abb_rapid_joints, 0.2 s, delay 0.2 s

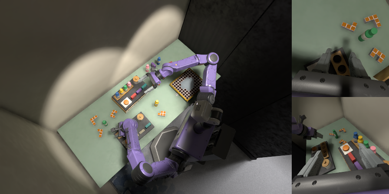R joints 132 72 60 126 110 33 -15, 498 -117 259, 48 75 -45, 80 -58 -11, 94. L joints 147 32 31 120 74 69 85, 511 236 117, 40 28 -87, 57 -82 -1, 47. Torso joints 705. Base. Camera 264 386 1444, 14 -34 -93, -87 -48 5
T_ROB_R: MoveAbsJ [132.4,72.1,59.8,126.0,109.7,33.2,-14.9], vmax, fine, tool0;
T_ROB_R: g_MoveTo 94.0;
T_ROB_L: MoveAbsJ [147.4,31.8,31.2,119.9,73.7,69.5,85.3], vmax, fine, tool0;
T_ROB_L: g_MoveTo 47.3;
Set_torso [704.7];
Set_base [0.0,0.0,0.0];

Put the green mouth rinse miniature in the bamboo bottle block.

T_ROB_R: MoveAbsJ [132.4,72.1,59.8,125.9,109.8,33.2,-15.0], vmax, fine, tool0;
T_ROB_L: MoveAbsJ [137.0,29.8,35.2,101.6,79.3,59.3,61.6], vmax, fine, tool0;
T_ROB_L: g_MoveTo 41.3;
